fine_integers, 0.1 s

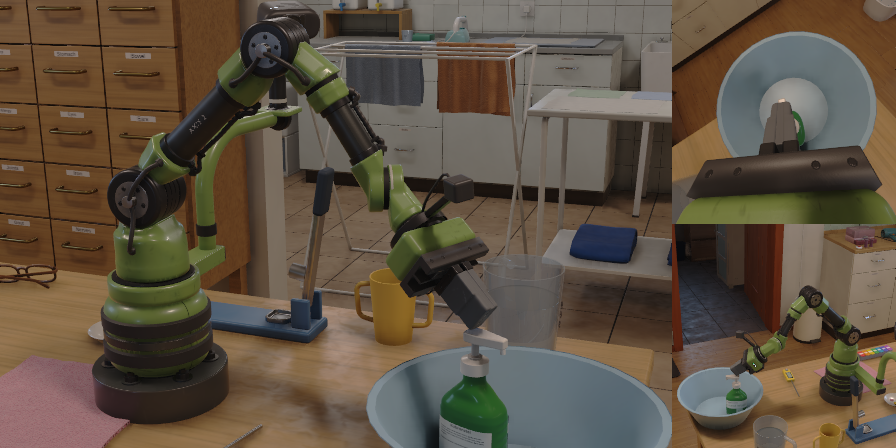R 438 -43 194, 71 -34 -61, -43 -90 0, 0. Camera 662 -961 564, -37 88 -28, 92 38 -2
43756,-4345,19373,25902,-5904,12654,0

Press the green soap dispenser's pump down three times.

43756,-4347,17372,25901,-5896,12671,17
